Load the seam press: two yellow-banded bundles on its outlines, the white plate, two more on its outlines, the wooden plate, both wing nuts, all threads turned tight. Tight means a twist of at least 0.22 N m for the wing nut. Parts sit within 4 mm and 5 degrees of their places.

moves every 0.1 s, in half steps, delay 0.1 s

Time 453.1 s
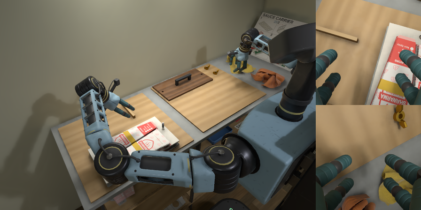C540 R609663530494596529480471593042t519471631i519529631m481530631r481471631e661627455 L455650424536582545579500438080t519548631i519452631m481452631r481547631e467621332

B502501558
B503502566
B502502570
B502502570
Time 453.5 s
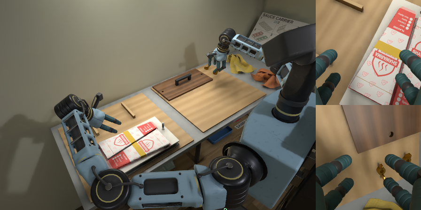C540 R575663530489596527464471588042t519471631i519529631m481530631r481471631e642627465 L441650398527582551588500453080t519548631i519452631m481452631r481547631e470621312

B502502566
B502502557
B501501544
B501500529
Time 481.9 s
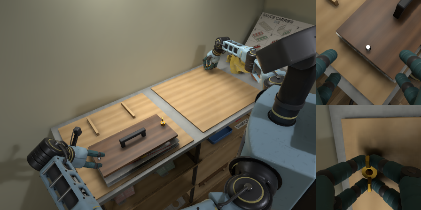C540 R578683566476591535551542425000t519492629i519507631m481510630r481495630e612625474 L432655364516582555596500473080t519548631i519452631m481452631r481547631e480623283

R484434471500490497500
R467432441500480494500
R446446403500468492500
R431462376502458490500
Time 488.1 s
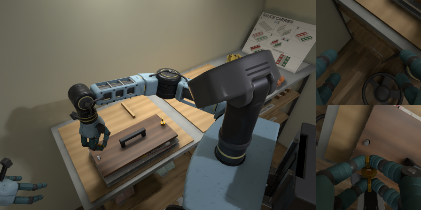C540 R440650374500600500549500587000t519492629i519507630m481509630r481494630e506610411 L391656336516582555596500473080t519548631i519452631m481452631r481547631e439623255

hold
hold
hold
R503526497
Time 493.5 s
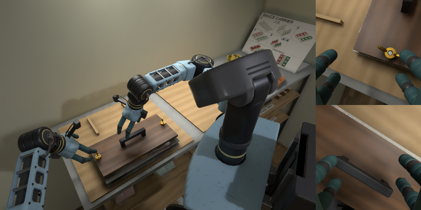C540 R468654404468594513534498594079t519452631i519547631m481548631r481452631e541613441 L426653376519582554578521441080t519548631i519452631m481452631r481548631e436623272

R625494600527416521500 L560514565505516509500
R623496598527416521500 L533514532504508504500
R617500591527420521500 L515508511503504503500
R595510567522438518500
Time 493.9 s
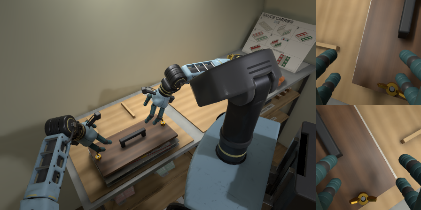C540 R489653422450586507485484598079t519452631i519548631m481548631r481452631e583617444 L437655388520582554571526434080t519548631i519452631m481452631r481548631e436623282

R568520541514460512500
R536518518507480505500
hold
hold
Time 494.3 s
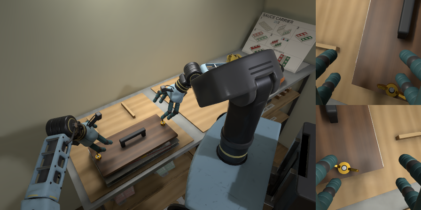C540 R500656429443582500464475590079t519452631i519548631m481548631r481452631e607617432 L437655387520582554570526434080t519548631i519452631m481452631r481548631e436624283

hold
hold
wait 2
R499500496 L500500497
R499500493
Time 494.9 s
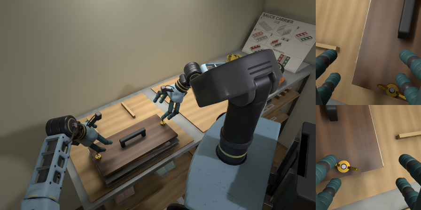C540 R500656429443582500464475590079t519452631i519548631m481548631r481452631e607617431 L437655387520582554570526434080t519548631i519452631m481452631r481548631e436624283

hold
hold
hold
R501510499501498501500 L500512497
R503520500 L500524497500500497500
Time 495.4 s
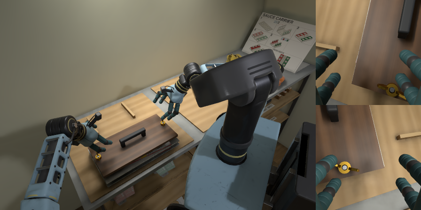C540 R500656428443582500464475590079t519452631i519548631m481548631r481452631e607617432 L437656387520582554571526434080t519548631i519452631m481452631r481548631e436624283

R504528499501498501500 L500534497
R502530496 L502534493
R494522479 L500524476
R483510464 L496512457
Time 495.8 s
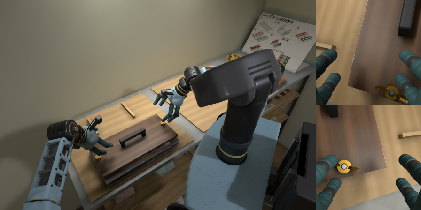C540 R500661429442582500463474589079t519452631i519548631m481548631r481452631e608617431 L437661387521582554571525434080t519548631i519452631m481452631r481548631e436626282

R468500459 L481502450
R455498468 L465498456
R447498489 L451498474
R444498511 L444500492
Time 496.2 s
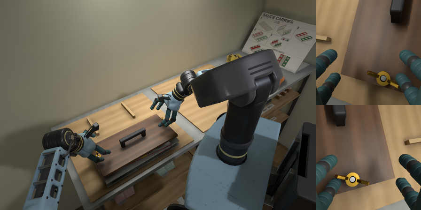C540 R495662423443582500463474589079t519452631i519548631m481548631r481452631e602617435 L434662380520582554571526434080t519548631i519452631m481452631r481548631e436627276

R452498531 L444500513
R467498544 L454500529
R489500551r500503500 L474500543
R511500550 L494500549
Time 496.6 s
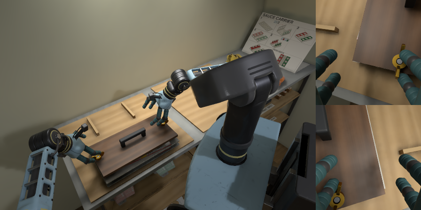C540 R487662427443582500463474589079t519452631i519548631m481548631r481449631e594618440 L424662381521582554571525434080t519548631i519452631m481452631r481551631e436627279

R532500541r500505500 L518500549r500496501
R548502529r500506501 L538500541r500495501
R559502508r500506501 L554500526
R561504487e555498465 L562500508r500495500
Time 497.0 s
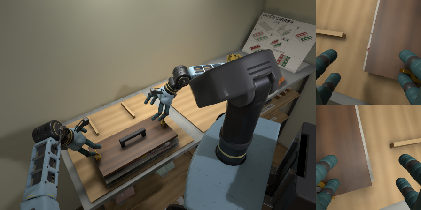C540 R490662434442582500463474589079t519452631i519548631m481548631r481451631e598618437 L425663389521582553571525434080t519548631i519452631m481452631r481550631e437627287

R552502465e547502468 L560500485r500498500e497500470
R537500452r500499500 L551500467r500501500e495496459
R515498445r500496500 L532500452r500504500
R492498447r500495499 L512502445r500507500
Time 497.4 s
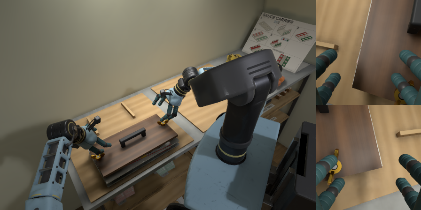C540 R499662431442582501464473589079t519452631i519548631m481548631r481457632e607617431 L435662389520582554571526434080t519548631i519452631m481452631r481540631e436626284

R472498455r500494499 L487502447r500510499
R455496466r500493499 L465500453r500509499
R445498485r500493499 L449498468500500500500r500506499
R442498505 L441498486
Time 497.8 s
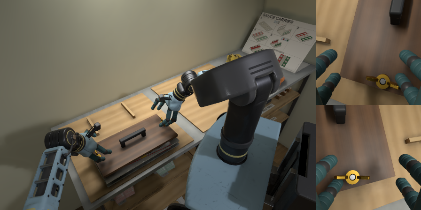C540 R496662423443582501463474589079t519452631i519548631m481548631r481454631e603618435 L435662381520582554571526434080t519548631i519452631m481452631r481548631e436627276

R449498528r500497500 L443498509
R463498542 L451500526r500499500
R485498552r500502501 L469500540r500497501
R506500551r500504501 L490500548r500495501
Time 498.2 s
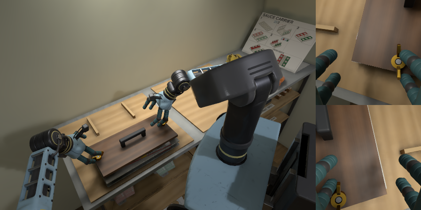C540 R487662426443582500463474589079t519452631i519548631m481548631r481447630e594618440 L425662381521582554571525434080t519548631i519452631m481452631r481554630e436627279

R529500544r500506501 L512500549r500494501
R545502532r500507501 L534500542r500493501
R558502512r500508501 L551502529r500492501
R561504493r500507501 L562502514r500492501
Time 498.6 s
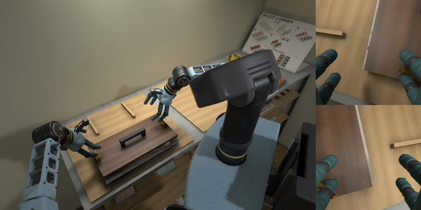C540 R489662434442582500464474589079t519452631i519548631m481548631r481449631e598618438 L425663389521582553571525434080t519548631i519452631m481452631r481552630e437626287

R555504471 L563500491
R543502455 L553498472
R519498444r500498500 L536500453r500503500
R498498445r500496500 L516502447r500506500
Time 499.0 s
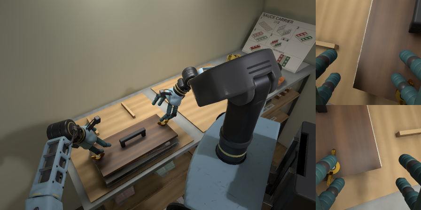C540 R499663432442582501464474589079t519452631i519548631m481548631r481458632e607617432 L435663390520582554571526434080t519548631i519452631m481452631r481540632e436626285

R475498452r500494499 L492502444r500509500
R459498464r500493499 L471502451r500511499
R447498481r500492499 L452498466r500508499
R442498502r500494499 L441498484r500505499
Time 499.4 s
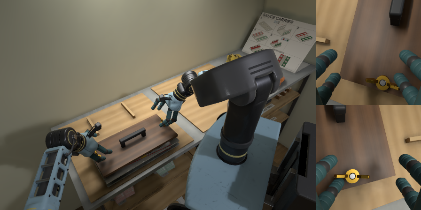C540 R496663424442582501463474589079t519452631i519548631m481548631r481455631e603617434 L435663381520582554571526434080t519548631i519452631m481452631r481547632e436627276

R448498523r500496499 L442500505
R460498539 L450500522
R480498549r500501500 L466500537r500498500
R501498551r500503501 L483500546r500496501
